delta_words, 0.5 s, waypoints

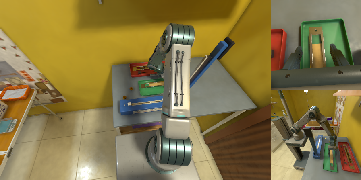R 275 681 619, 70 71 9, 14 -1 -99, 62. Base. Head -8 54. Camera 760, 0 81 59, 100 0 0

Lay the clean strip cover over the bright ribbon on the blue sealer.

R right 22 down 56 away 2 tipaway 0 B500500500
